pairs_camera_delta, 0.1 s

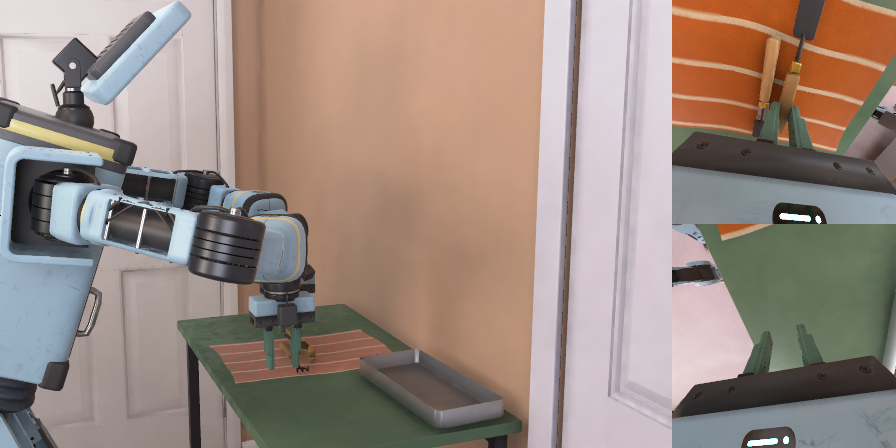R -97 248 1518, 1 99 17, 94 -6 34, 35. L -104 219 1800, 0 99 16, -94 6 -33, 14. Base. Camera 579, 0 -99 -17

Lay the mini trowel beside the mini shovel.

R: position x=+0 y=+0 z=+0 | L: position x=-1 y=+5 z=+0 rotation rx=+0.0 ry=+1.0 rz=+0.2 grip=-14 | base forward=+0 left=+0 turn_left=+0.0
